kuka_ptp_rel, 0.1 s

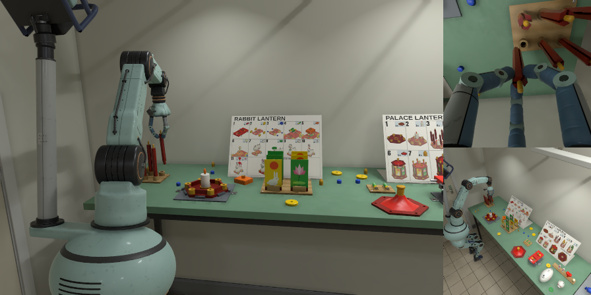R joints -14 25 70 -3 76 -42, 537 127 1004, -1 0 -100, 56 83 -1, 15, tips 0 -13 146, 16 9 146, -14 7 145. Torso joints 178. Base. Camera -892 -522 1274, 95 24 -21, 24 -97 -4

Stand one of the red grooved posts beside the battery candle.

PTP_REL {A1 1.88, A2 -2.35, A3 3.32, A4 0.36, A5 -1.12, A6 -2.08}
GRIP(0.1)
